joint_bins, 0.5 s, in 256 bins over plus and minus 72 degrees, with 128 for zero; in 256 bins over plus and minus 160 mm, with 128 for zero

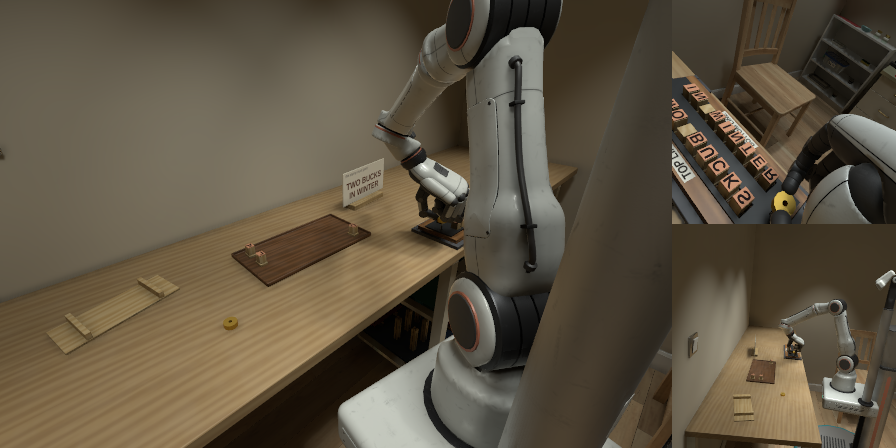R joints 24 15 109 -63 90 117, 433 -324 846, 9 -14 -99, -85 -53 0, 9, tips 24 46 155, 25 87 157, 9 64 89, -15 61 79, -31 59 72. Torso joints 376. Base. Camera -101 355 1264, 75 -48 -46, -54 -84 -2

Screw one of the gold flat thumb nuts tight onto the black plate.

128 129 128 128 127 128 0 128 128 128 128 128 128 128 128 128 128 128 128 128 128 128 128 128 128 128
